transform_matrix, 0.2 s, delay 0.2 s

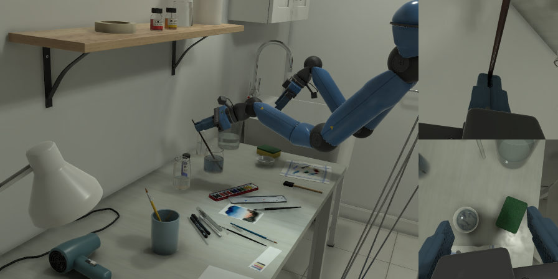R 594 -279 245, 52 16 -84, 30 -96 0, 94. L 784 87 203, 85 29 -43, -45 83 -34, 4. Camera -4 1603 716, 42 -85 -31, -89 -46 6
right matrix: 0.799 0.296 0.524 0.594 0.247 -0.955 0.164 -0.279 0.549 -0.002 -0.836 0.245; gripper: 0.094
left matrix: -0.258 -0.451 0.854 0.784 -0.484 0.826 0.290 0.087 -0.836 -0.339 -0.431 0.203; gripper: 0.004

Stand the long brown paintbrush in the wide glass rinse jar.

right matrix: 0.799 0.296 0.524 0.595 0.247 -0.955 0.164 -0.278 0.549 -0.002 -0.836 0.246
left matrix: -0.258 -0.451 0.855 0.784 -0.484 0.826 0.290 0.087 -0.836 -0.339 -0.431 0.203; gripper: 0.044
